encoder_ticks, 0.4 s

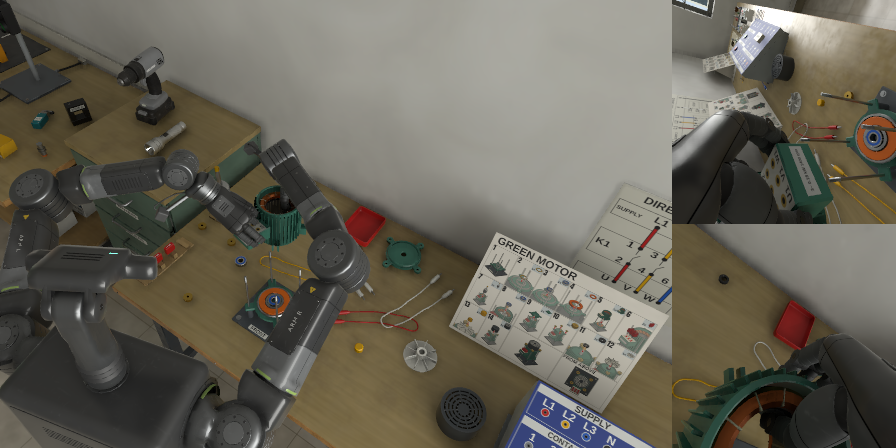R joints 118 14 -110 66 95 -79 68, 606 -80 271, -23 7 -97, 92 -31 -24, 20, tips 20 29 124, 24 65 126, 4 63 125, -12 60 122, -28 62 109. L joints 105 32 -84 97 115 -56 -64, 482 -17 293, 44 -22 -87, 45 89 0, 56, tips 15 -9 125, 25 -81 125, 7 -81 125, -10 -43 56, -22 -42 51. Torso joints 262. Base. Camera -213 -424 1225, 64 18 -75, 32 -94 5
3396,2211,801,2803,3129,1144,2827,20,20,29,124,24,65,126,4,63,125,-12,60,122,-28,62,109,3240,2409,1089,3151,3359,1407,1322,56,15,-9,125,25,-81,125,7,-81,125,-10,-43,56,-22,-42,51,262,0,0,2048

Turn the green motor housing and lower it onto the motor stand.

3427,2270,817,2920,3127,1135,2848,5,21,72,100,20,39,114,4,52,120,-12,61,122,-28,63,109,3282,2418,1072,3251,3302,1450,1469,41,19,-60,109,22,-52,119,5,-55,117,-10,-44,56,-21,-42,51,263,0,0,2048
